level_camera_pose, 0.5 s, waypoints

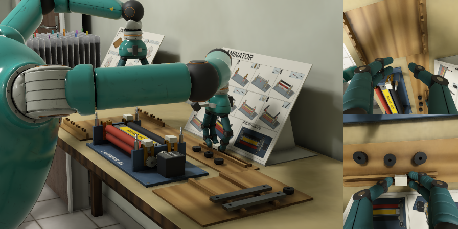R 131 472 1556, 1 100 0, -49 0 87, 33, tips 0 -26 146, 12 25 147, -12 25 146. L -124 355 1819, -1 100 0, 97 1 24, 32, tips 0 25 145, 12 -24 147, -12 -24 147. Base. Camera 1308, 0 24 97, 100 0 0
R533618639501600500451500587033t500500500i500500500m500500500 L469589705499600500597501524032t500500500i500500500m500500500 B500500500

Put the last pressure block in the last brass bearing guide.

R533618639501600500451500587023t500505500i500495500m500495500 Li500501500m500501500
